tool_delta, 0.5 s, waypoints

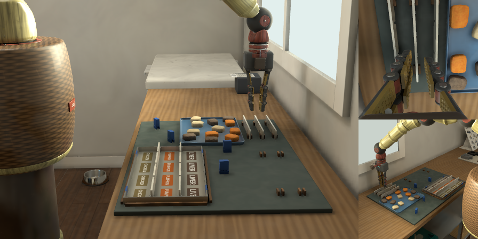R 252 391 1505, -1 100 -1, -100 -1 1, 20. Camera 487, -1 28 96, 100 2 0

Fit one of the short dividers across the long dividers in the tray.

R494496503501499500500
